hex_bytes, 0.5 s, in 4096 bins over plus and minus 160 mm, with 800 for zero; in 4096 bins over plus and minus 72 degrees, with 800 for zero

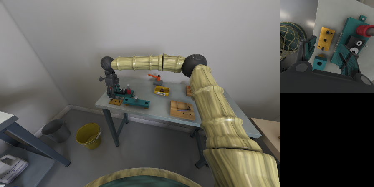R -199 443 568, 0 100 1, 23 -1 97, 72. Camera 1385, 0 62 79, 100 0 0

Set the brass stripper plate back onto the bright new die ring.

7FD7A99268008008005A9
